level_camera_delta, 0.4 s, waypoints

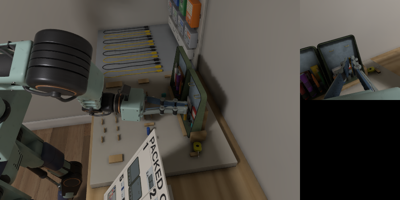R 79 487 488, 100 4 -9, -9 1 -100, 9. Base. Camera 618, -2 68 73, 100 4 0

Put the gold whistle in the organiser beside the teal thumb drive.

R502501500501502499498 B500500500
